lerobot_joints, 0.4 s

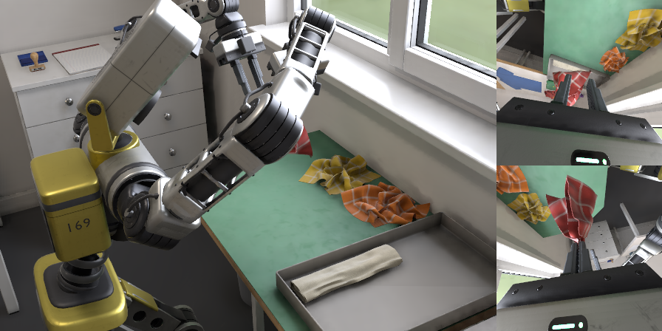R joints 144 33 -115 85 -23 76 136, 410 -54 378, 0 58 -82, -100 0 0, 2. L joints 126 44 -90 98 130 -82 -18, 403 91 335, 11 -49 -86, 98 19 1, 30. Torso joints 297. Base. Camera -143 -1078 875, 35 79 -50, 90 -43 -5
{"right_j1.pos": 144.0, "right_j2.pos": 32.7, "right_j3.pos": -115.0, "right_j4.pos": 85.3, "right_j5.pos": -23.0, "right_j6.pos": 75.8, "right_j7.pos": 136.4, "right_grip.pos": 2, "left_j1.pos": 126.2, "left_j2.pos": 44.2, "left_j3.pos": -89.6, "left_j4.pos": 98.4, "left_j5.pos": 129.8, "left_j6.pos": -81.7, "left_j7.pos": -18.5, "left_grip.pos": 27, "t1.pos": 297.3, "forward.pos": 0.0, "left.pos": 0.0, "turn_left.pos": 0.0}

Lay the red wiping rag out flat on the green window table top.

{"right_j1.pos": 144.0, "right_j2.pos": 32.7, "right_j3.pos": -115.0, "right_j4.pos": 85.3, "right_j5.pos": -23.0, "right_j6.pos": 75.8, "right_j7.pos": 136.5, "right_grip.pos": 3, "left_j1.pos": 126.6, "left_j2.pos": 55.3, "left_j3.pos": -90.6, "left_j4.pos": 108.8, "left_j5.pos": 128.5, "left_j6.pos": -75.7, "left_j7.pos": -15.0, "left_grip.pos": 27, "t1.pos": 297.3, "forward.pos": 0.0, "left.pos": 0.0, "turn_left.pos": 0.0}
